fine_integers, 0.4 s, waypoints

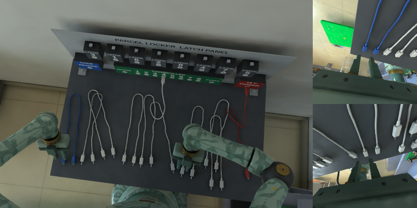R 287 -124 58, -53 7 -85, -13 -99 0, 25. L 266 374 61, -52 -7 -85, 11 -99 1, 25. Base. Camera 293 -19 1203, 20 3 -98, 13 -99 0
28712,-12430,5815,-29821,1917,8579,2491,26594,37427,6124,29817,1692,-8485,2491,0,0,0

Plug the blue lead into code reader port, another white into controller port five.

28763,-12826,5615,-29998,1382,8644,2491,26518,38022,5924,30005,1214,-8557,2491,4,2,0
